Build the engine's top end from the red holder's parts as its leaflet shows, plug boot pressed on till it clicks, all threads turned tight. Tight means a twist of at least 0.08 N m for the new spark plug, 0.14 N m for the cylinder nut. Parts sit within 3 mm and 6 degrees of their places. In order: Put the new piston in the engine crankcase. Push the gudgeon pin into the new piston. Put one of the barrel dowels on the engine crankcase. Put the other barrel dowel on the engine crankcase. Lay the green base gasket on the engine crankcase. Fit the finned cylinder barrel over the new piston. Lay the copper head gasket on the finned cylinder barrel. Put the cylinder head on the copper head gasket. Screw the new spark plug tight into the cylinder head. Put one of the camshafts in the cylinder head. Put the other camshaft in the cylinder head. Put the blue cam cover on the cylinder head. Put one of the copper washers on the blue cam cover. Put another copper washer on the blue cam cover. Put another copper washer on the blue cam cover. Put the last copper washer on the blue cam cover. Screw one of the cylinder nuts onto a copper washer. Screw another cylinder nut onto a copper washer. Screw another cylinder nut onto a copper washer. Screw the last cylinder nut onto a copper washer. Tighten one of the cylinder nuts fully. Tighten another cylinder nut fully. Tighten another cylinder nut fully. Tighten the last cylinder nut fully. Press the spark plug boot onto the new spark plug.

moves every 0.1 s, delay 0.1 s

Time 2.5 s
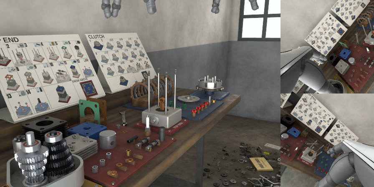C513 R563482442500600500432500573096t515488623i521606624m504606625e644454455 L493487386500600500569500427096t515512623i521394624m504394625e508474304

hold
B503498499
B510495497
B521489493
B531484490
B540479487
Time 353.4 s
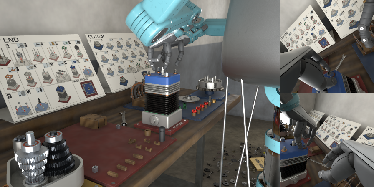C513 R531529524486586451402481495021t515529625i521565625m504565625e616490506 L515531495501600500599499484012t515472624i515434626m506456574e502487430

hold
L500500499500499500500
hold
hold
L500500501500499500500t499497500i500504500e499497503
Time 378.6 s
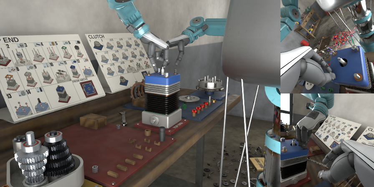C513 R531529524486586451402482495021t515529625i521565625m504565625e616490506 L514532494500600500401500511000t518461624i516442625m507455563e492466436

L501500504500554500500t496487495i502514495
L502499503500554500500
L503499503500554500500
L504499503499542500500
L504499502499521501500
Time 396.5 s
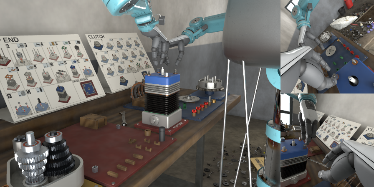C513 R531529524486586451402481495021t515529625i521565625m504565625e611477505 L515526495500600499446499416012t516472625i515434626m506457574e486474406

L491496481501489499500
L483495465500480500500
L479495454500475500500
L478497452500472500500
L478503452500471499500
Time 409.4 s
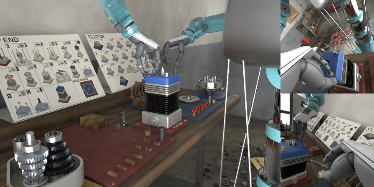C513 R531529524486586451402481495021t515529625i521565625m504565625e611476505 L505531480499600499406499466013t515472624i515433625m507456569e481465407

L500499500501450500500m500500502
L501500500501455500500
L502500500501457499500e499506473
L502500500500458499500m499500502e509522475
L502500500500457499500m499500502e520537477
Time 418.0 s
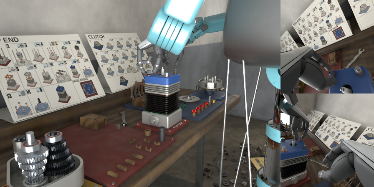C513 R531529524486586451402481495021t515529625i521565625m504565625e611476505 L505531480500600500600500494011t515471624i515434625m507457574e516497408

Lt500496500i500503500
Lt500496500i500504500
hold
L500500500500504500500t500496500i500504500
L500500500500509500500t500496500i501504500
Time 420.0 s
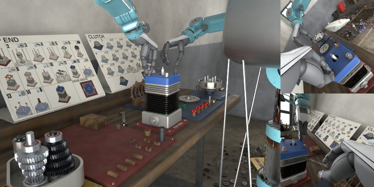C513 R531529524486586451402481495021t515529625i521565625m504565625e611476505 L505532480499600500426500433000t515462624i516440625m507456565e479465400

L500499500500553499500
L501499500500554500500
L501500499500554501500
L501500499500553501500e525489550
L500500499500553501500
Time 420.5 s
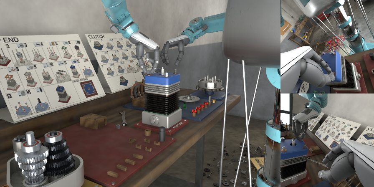C513 R531529524486586451402482495021t515529625i521565625m504565625e611476505 L505532480501600501403501524000t515464624i516441625m507455563e490463426

L500500499500554501500
L500500499500554502500
L500499499500547502500t503486495
L500499499499527501500
hold
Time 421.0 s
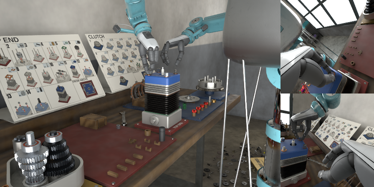C513 R531529524486586451402481495021t515529625i521565625m504565625e611476505 L505531481501600501459500591001t516464624i516441625m507455563e501460440

L499500499500501501500
hold
L500500499500500500500
hold
hold
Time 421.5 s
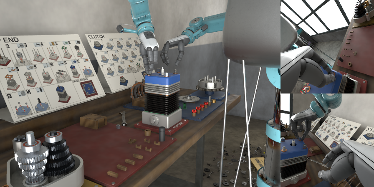C513 R531529524486586451402481495021t515529625i521565625m504565625e611476505 L505531481501600500463501593001t516465624i516442625m507455563e502460440

hold
L499500499500497501500t502488496i502509497
L499500499501494501500t500496499i500503499
L499500499501488500500t500501500i500499500
L499500499500480500500t500501500
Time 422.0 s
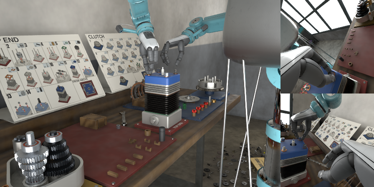C513 R531529524486586451402481495021t515529625i521565625m504565625e611476505 L505531480501600500454500589003t515466624i516441625m507455563e501460439

L499500499500465500500t501502500i500498500
L499500500500452500500t501502500i500497500
L499501499500447500500t501504500i500496500e471508462
L499501499500445500500
L500500500501445500500t500503500m500500502
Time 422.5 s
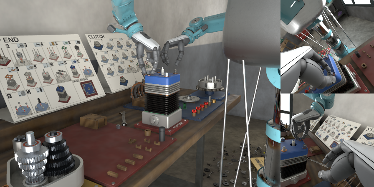C513 R531529524486586451402481495021t515529625i521565625m504565625e611476505 L505532480500600500403500526009t516470624i516437625m507455563e489464424

L500499500501445500500t500502500m500501506
L500499500501445499500i500499501e479504446
L500500499501446499500i499499501m499500505
L501500499501450499500i499499500m499499504
L501500500501454499500
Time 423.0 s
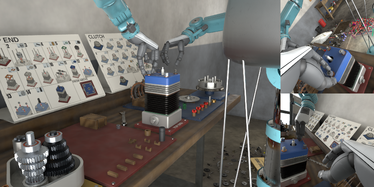C513 R531529524486586451402481495021t515529625i521565625m504565625e611476505 L504532480499600500425499433011t516472624i515435626m506456570e479466398

L502500500500456499500m500500502e501508471
L503499500500455499500m500500502e513525474
L502500500501454500500m500500502e525540477
L500500501501450500500m500500502e532543485
L499500500500446500500
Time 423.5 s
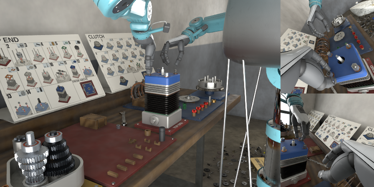C513 R531529524486586451402481495021t515529625i521565625m504565625e611476505 L505532480501600500501500400012t516472624i515434625m506456573e487480385

L499500501500444500500m500500501
L500500501500444501500
L500500501499445501500
L500500500499445500500
L501501500499445500500e541515542
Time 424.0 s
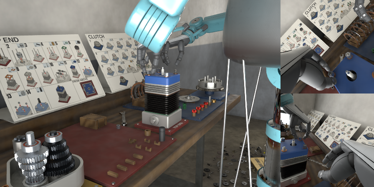C513 R531529524486586451402481495021t515529625i521565625m504565625e611476505 L505531480501600501586500449012t516472624i515434625m506456574e509497396

L502501500499450501500e531505542
L502500500499470501500
L501500500499490500500
hold
L501500500499500500500
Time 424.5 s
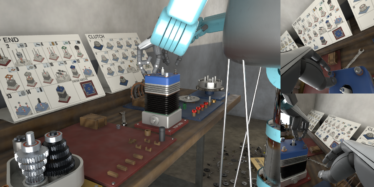C513 R531529524486586451402482495021t515529625i521565625m504565625e611476505 L505531480500600501600500494012t516472624i515434625m506456574e517498407

hold
hold
L500500500500498500500t499496500i500502500
L500500500500496500500t499495500i500504500
L500500501500497500500t500495500
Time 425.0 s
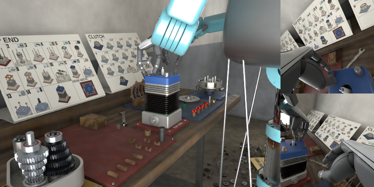C513 R531529524486586451402481495021t515529625i521565625m504565625e611476505 L505531480500600500600500497008t515469624i515436625m506456574e518498409

Lt500495500i500504500
Lt500495500i500504500
Li500504500
L500500500500504500500t500499500i500501500
L500500500500509500500t501494498i501505498m500500499
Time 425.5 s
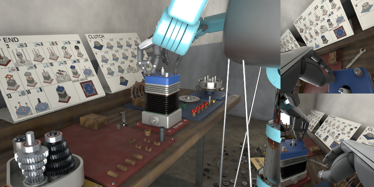C513 R531529524486586451402481495021t515529625i521565625m504565625e611476505 L505531481500600500600500495002t515465625i515439626m506456574e518498408

L500500499500517500500t501488496i502511496m500500497
L500500499500526500500t502484494i503515495
L499500500500538500500t501485494m500500497e470492470
L499500500500547500500i502515495m500500497
L499500500501552500500t501485495m500500497
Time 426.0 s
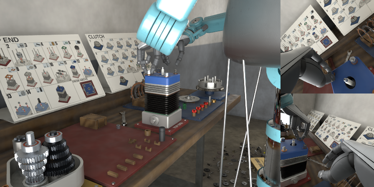C513 R531529524486586451402481495021t515529625i521565625m504565625e611476505 L505531480500600500582500442000t516464624i516441625m506456570e506495396

L500500500501553499500m500500497
L500500499500554499500m500500497e459468477
L500500499500554500500
L500500499500552499500m500500497
L500501500500551499500e470461509
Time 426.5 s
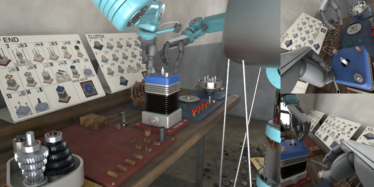C513 R531529524486586451402482495021t515529625i521565625m504565625e611476505 L505532480499600500496500400000t515463624i516440625m506456566e486479386

L500501500500549499500e472458520
L499500500500545499500m500499498e481466526
L499500500499545500500
L499500500500549500500
L500500500500552499500
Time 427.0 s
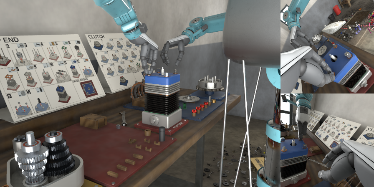C513 R531529524486586451402481495021t515529625i521565625m504565625e611476505 L505532480499600500420499440000t515463624i516440625m507455563e479466400

L500500500500553499500
L500500500500553500500
L500500500500553501500
L500500500500554501500e526489551
L500500500500554501500
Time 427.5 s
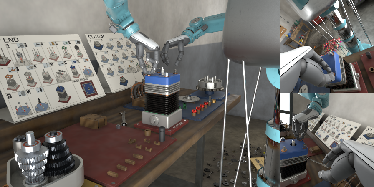C513 R531529524486586451402482495021t515529625i521565625m504565625e611476505 L505532480501600501406500533001t515463624i516441625m507455563e490464426

L500500500500554501500
L501500500500553501500
L500500500500543501500
L500500500500523500500
L500500499
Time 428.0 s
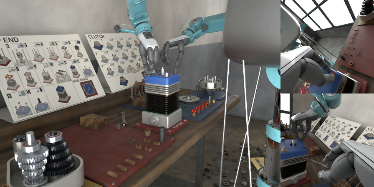C513 R531529524486586451402481495021t515529625i521565625m504565625e611476505 L505531481501600500458500591001t515463624i516441625m507455563e501461439

hold
hold
L500500499500498501500t500492497i501508497
L500500499500495501500t500499500i500501500
L500500500500489500500t500501500i500499500
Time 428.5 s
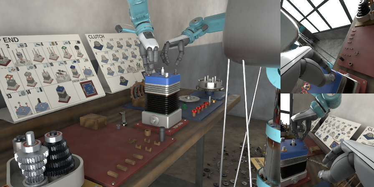C513 R531529524486586451402481495021t515529625i521565625m504565625e611476505 L505532481500600500455500589002t515465625i516441625m507455563e501461439

L499500500500480500500t501501500i500498500e493499494
L499501500500466500500t501501500i500498500
L500501500500453500500t501502500i500497500
L500500499500447499500t500507500i499494500m500500502
L499499499501446499500t500508500m500501506e468508454
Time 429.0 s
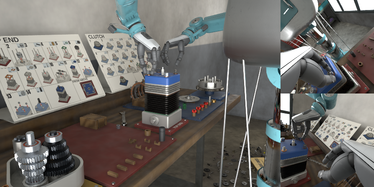C513 R531529524486586451402481495021t515529625i521565625m504565625e611476505 L505532480500600500409500541008t516468625i516437625m507455563e492464428

L500500499501446499500t500505500i500497500m500501504
L501500499500446499500t500501500m500501507
L500499500500446499500i500501500
L500499500501447500500m500500505e484499452
L500500500501450500500
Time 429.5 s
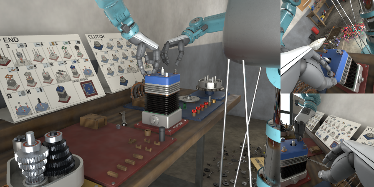C513 R531529524486586451402481495021t515529625i521565625m504565625e611476505 L504532480499600499416499446013t515473625i515433626m507456572e480466402

L502501499501453499500e494501466
L503500499501455499500m500500501e504515470
L503499500500455499500e516531473
L501499501500454500500e526540480
L499500501500450500500
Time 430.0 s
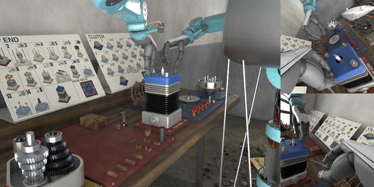C513 R531529524486586451402481495021t515529625i521565625m504565625e611476505 L506532480500600499486499401013t515472625i515434626m507456574e484476387

L499500501500446500500
L499500501500445501500
L500500501500445501500
L501501501500445501500
L501501500499445501500
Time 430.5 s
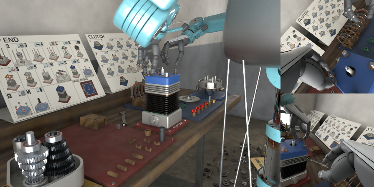C513 R531529524486586451402482495021t515529625i521565625m504565625e611476505 L505532480501600501576500435013t515472625i515434626m507456574e504494393

L501500500499446500500
L502501500499453500500e531505539
L502501501499473501500
L501500501499491501500
hold
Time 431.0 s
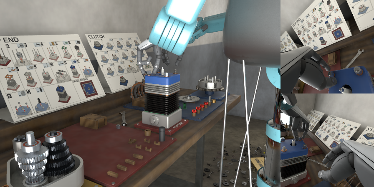C513 R531529524486586451402482495021t515529625i521565625m504565625e611476505 L505532480500600501600500494013t515472625i515434626m507456574e517498408

hold
L500500500499499500500t499495500i500504500
L500500500500497500500t499494500i500506500
L500499500500497500500t500494500
Lt501494500i501506500
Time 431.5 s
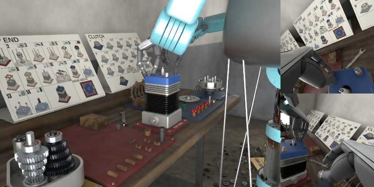C513 R531529524486586451402481495021t515529625i521565625m504565625e611476505 L505532480500600500600500497005t515467625i515439626m507456574e518498408

L500500500t500494500i501506500
L500501500500501500500t500499500i501506500
L500501500500504500500t501494498i501506498
L500501500500509500500t502488495i502511495m500500497
L501500500500517500500t502482493i503515493
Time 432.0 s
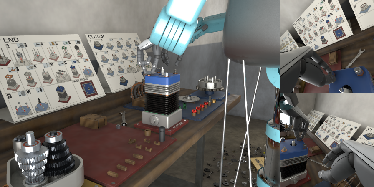C513 R531529524486586451402481495021t515529625i521565625m504565625e611476505 L505532480500600500600500491001t515465625i516441626m507456573e516498407

L500500500500526500500t501484494m500500497
L500500500500538500500t501484495i502516494m500500497e469491471
L500500500500548500500m500500497
L500500500500552499500m500500497
L500500499500553499500
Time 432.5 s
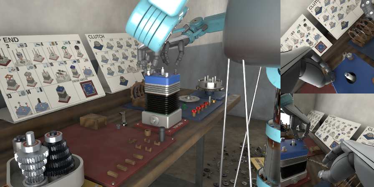C513 R531529524486586451402481495021t515529625i521565625m504565625e611476505 L505532480500600500568500426000t515464624i516441625m507456568e501492392

L500500499500553499500m500500497e461468477
L500500499500553499500
L500500499500552499500
L501500499500551499500t502486495m500500497e471462509
L501500499500549499500e473459520
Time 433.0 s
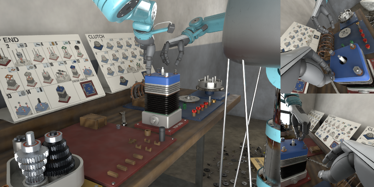C513 R531529524486586451402481495021t515529625i521565625m504565625e611476505 L505532480499600500477500403000t514463624i516441626m507456565e482474388

L499500499500546499500e482467526
L498500499500545500500
L499500500499547500500
L500500500499549500500
L500500499499552499500
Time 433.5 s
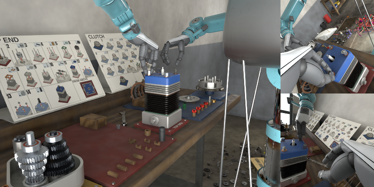C513 R531529524486586451402482495021t515529625i521565625m504565625e611476505 L505532480499600501411500455000t515463624i516440626m507456563e480466404

L500500499500553500500
L500500499500554500500e522491552
L500500499500554501500
L500500500500553501500
L500500499500553501500
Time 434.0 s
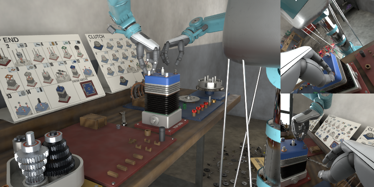C513 R531529524486586451402481495021t515529625i521565625m504565625e611476505 L505532481501600501413500550000t514463624i516441625m507456563e493463430

L500500499500554501500
L500500499499545501500
L500500500499525501500t504484495m500499499
L499500499
hold
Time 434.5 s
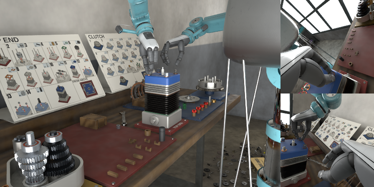C513 R531529524486586451402481495021t515529625i521565625m504565625e611476505 L505532480501600500459501591001t515464625i516442625m507455562e502461440

hold
L500500500500500500500
hold
hold
hold
L500500500500500500500
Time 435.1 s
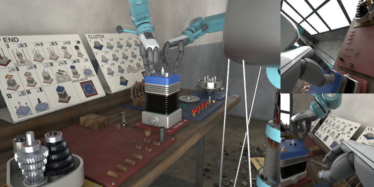C513 R531529524486586451402481495021t515529625i521565625m504565625e611476505 L505532481501600499460501592001t515464625i516442625m507455562e502461440

hold
hold
hold
L499500499501497500500t502487496i502512496
L498500499501494500500t501495499i501505499
L498500499501488500500t500501500i500499500
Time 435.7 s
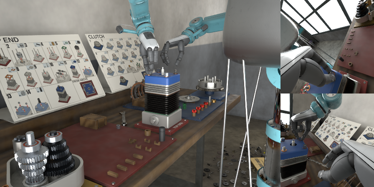C513 R531529524486586451402481495021t515529625i521565625m504565625e611476505 L505532481501600500458500591001t515465625i516442625m507455562e501461440

L499500499500480500500t501501500i500499500
L499500499500466500500t501502500i500499500
L500501500500453500500t501502500i500498500
L500500500500447500500t501505499i500495499m500500501e472509462
L500500499500445500500t500506499i499493499m500501505
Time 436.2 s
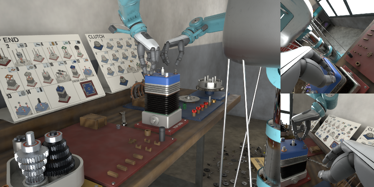C513 R531529524486586451402481495021t515529625i521565625m504565625e611476505 L505532480500600500414500552006t515468625i516439626m507455562e492464428

L500500499500445499500m500503506
L500500500501446499500t500502500i500498500m499500506e476507447
L500500500501446499500m499500503
L501499500501446499500m500500502
L501500500500449500500i500501500m500500502
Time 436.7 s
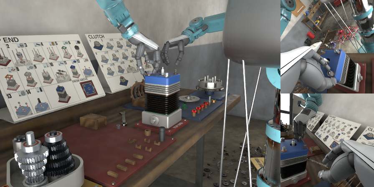C513 R531529524486586451402481495021t515529625i521565625m504565625e611476505 L504532480500600500411499455013t515473624i516433625m506456569e481467401

L501500499500452500500m500500502e496503465
L502500499501453499500m500500502e506517468
L502500500501453499500m500500502e515527473
L501500500500451500500m500500502
L500499501500448500500m500500502
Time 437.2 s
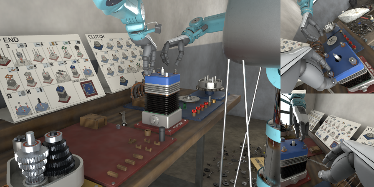C513 R531529524486586451402482495021t515529625i521565625m504565625e611476505 L505532480500600499480499402013t515473624i516434625m506457572e484476386

L500500502501446500500m500500502
L500500501501445501500
L500500501500445501500
L500500501499445500500
L500501500499445500500
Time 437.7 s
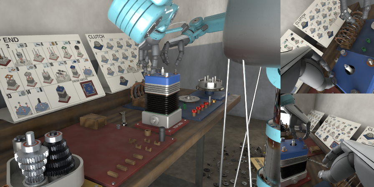C513 R531529524486586451402481495021t515529625i521565625m504565625e611476505 L505532480501600501571500430012t515473624i516434625m506457574e503493394

L501501500499445500500e541514542
L502501500499455500500
L502500500498477501500
hold
hold
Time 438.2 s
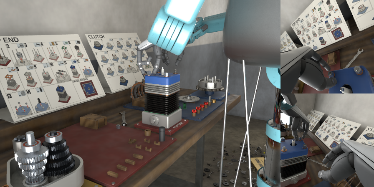C513 R531529524486586451402481495021t515529625i521565625m504565625e611476505 L505532480500600501600500494012t515472624i516434625m506457574e516497408

L501501500500500500500
hold
hold
L500500501t500495500i500503500
L500500501500501500500
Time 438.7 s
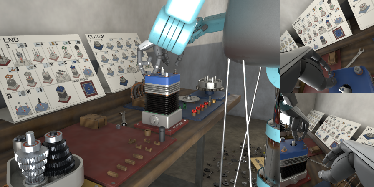C513 R531529524486586451402481495021t515529625i521565625m504565625e611476505 L505532480500600501600500494012t515472624i516434625m506457574e517497408

Li500503500
Lt500496500i500504500
Lt500496500
Li500504500
L500500500500504500500t499496500i500504500
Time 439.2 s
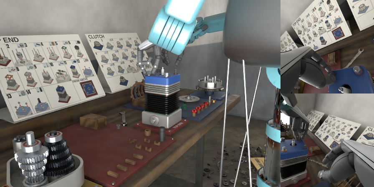C513 R531529524486586451402481495021t515529625i521565625m504565625e611476505 L505532480500600501600500493003t516466624i516439625m506457574e516497408

L500500500500509500500t499500500i500501500
L500500499500517500500t501494498i501505498m500500499
L500500499500526500500t501489496i502510496m500500497
L500500500500537500500t501484494i502514494e470491473
L500500500500546500500t501486495i502514495m500500497
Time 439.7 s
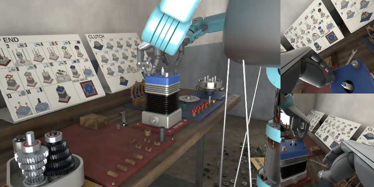C513 R531529524486586451402481495021t515529625i521565625m504565625e611476505 L505532480500600500593500462000t516464624i516440625m507457572e508495399

L500500500500551500500t501486495m500500497
L500499500500552499500m500500497
L500499500500552499500m500500497
L500500500500552499500m500500497e465465488
L500500500500549499500
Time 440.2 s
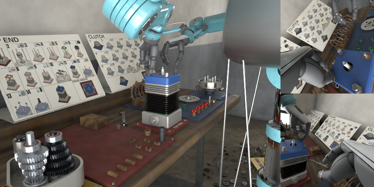C513 R531529524486586451402481495021t515529625i521565625m504565625e611476505 L505532480500600499523499403000t515463624i516440625m507456568e488481386

L500500499501546499500m500500497e475467507
L501500500501545499500e477466516
L500500500500544500500e484471523
L499500500499544500500m500499498
L500500500500546500500
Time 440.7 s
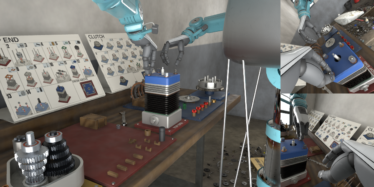C513 R531529524486586451402482495021t515529625i521565625m504565625e611476505 L505532480499600500442499418000t515463624i516440625m507456565e479467395

L500500500500549499500
L500500500500552499500
L501500500500552500500
L501500500500552501500
L501500500500552501500
